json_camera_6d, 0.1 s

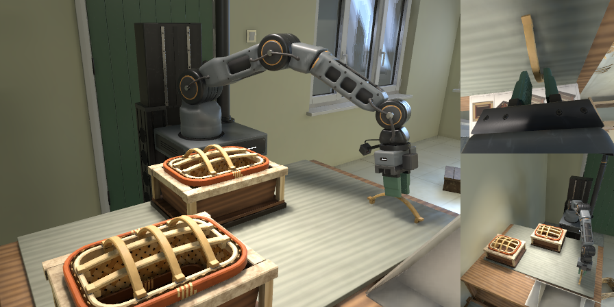R 411 90 913, 11 98 15, 82 -18 54, 24. Base. Camera 455, 0 -95 -32
{"arm": {"position": [0.411, 0.090, 0.913], "rotation": [-0.557, -0.063, 0.828, 0.822, -0.178, 0.540], "gripper": 0.024}, "base": [0.000, 0.000, 0.000]}

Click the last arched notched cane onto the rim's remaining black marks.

{"arm": {"position": [0.411, 0.101, 0.917], "rotation": [-0.557, -0.061, 0.828, 0.822, -0.178, 0.540], "gripper": 0.024}, "base": [0.000, 0.000, 0.000]}
